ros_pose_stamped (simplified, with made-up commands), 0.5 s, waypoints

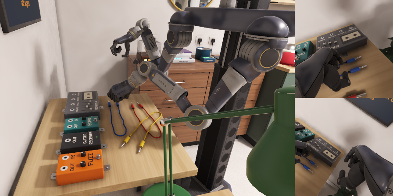R 323 -412 222, 27 15 -95, 96 -8 26, 14, tips 17 26 106, 17 67 108, 6 43 74, -10 40 66, -22 39 60. L 397 -253 49, -10 -39 -92, -97 26 0, 12, tips 17 -28 106, 17 -66 108, 6 -44 75, -10 -40 66, -21 -39 59. Base. Camera 760 566 475, -50 -76 -42, -85 53 6
right_pose: {position: {x: 0.3228, y: -0.4121, z: 0.2215}, orientation: {x: 0.720, y: 0.676, z: 0.150, w: 0.036}}
right_gripper: {position: 0.0140}
right_thumb: {thumb_x: 0.0172, thumb_y: 0.0263, thumb_z: 0.1064}
right_index: {index_x: 0.0172, index_y: 0.0674, index_z: 0.1078}
right_middle: {middle_x: 0.0063, middle_y: 0.0433, middle_z: 0.0740}
right_ring: {ring_x: -0.0099, ring_y: 0.0400, ring_z: 0.0660}
right_little: {little_x: -0.0216, little_y: 0.0391, little_z: 0.0596}
left_pose: {position: {x: 0.3971, y: -0.2527, z: 0.0490}, orientation: {x: 0.595, y: -0.777, z: 0.126, w: 0.161}}
left_gripper: {position: 0.0120}
left_thumb: {thumb_x: 0.0171, thumb_y: -0.0278, thumb_z: 0.1065}
left_index: {index_x: 0.0175, index_y: -0.0662, index_z: 0.1078}
left_middle: {middle_x: 0.0062, middle_y: -0.0436, middle_z: 0.0747}
left_ring: {ring_x: -0.0096, ring_y: -0.0402, ring_z: 0.0664}
left_little: {little_x: -0.0213, little_y: -0.0390, little_z: 0.0594}
base: {forward: 0.0000, left: 0.0000, turn_left: 0.000}

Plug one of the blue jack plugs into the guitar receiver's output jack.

right_pose: {position: {x: 0.3233, y: -0.4101, z: 0.2222}, orientation: {x: 0.720, y: 0.677, z: 0.151, w: 0.037}}
right_thumb: {thumb_x: 0.0172, thumb_y: 0.0266, thumb_z: 0.1061}
right_index: {index_x: 0.0170, index_y: 0.0675, index_z: 0.1079}
right_middle: {middle_x: 0.0063, middle_y: 0.0433, middle_z: 0.0741}
right_ring: {ring_x: -0.0099, ring_y: 0.0400, ring_z: 0.0661}
right_little: {little_x: -0.0214, little_y: 0.0391, little_z: 0.0597}
left_pose: {position: {x: 0.3874, y: -0.2762, z: -0.0001}, orientation: {x: 0.592, y: -0.780, z: 0.125, w: 0.163}}
left_gripper: {position: 0.0122}
left_thumb: {thumb_x: 0.0172, thumb_y: -0.0281, thumb_z: 0.1069}
left_index: {index_x: 0.0169, index_y: -0.0658, index_z: 0.1079}
left_middle: {middle_x: 0.0062, middle_y: -0.0436, middle_z: 0.0748}
left_ring: {ring_x: -0.0096, ring_y: -0.0403, ring_z: 0.0666}
left_little: {little_x: -0.0208, little_y: -0.0389, little_z: 0.0586}
base: {forward: -0.0003, left: 0.0000, turn_left: 0.000}
